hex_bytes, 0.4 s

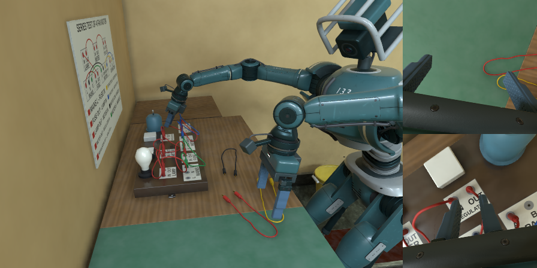R -174 492 1336, -43 90 11, 24 0 97, 28. L 136 421 615, -18 98 -1, -10 0 99, 110. Base. Camera 595, -2 38 92, 100 5 0

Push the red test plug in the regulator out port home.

7FE7FC976800800800BED800800800800800800000800800800
